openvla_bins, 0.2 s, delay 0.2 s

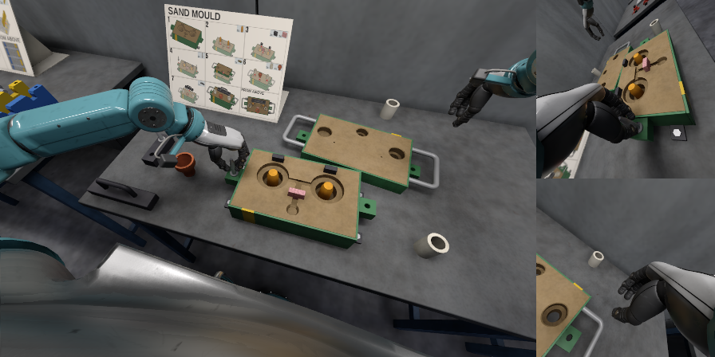R 468 -154 524, -1 54 84, 41 -76 50, 27, tips 15 26 125, 24 68 126, 6 68 125. L -89 -33 529, 1 55 84, -95 27 -17, 10, tips 16 -33 125, 24 -57 125, 7 -58 125. Base. Camera 526, 0 -55 -84

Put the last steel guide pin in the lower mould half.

128 128 128 128 128 128 71 128 128 128 128 128 128 128 128 128 128 128 128 128 128 128 60 128 128 128 128 128 128 128 128 128 128 128 128
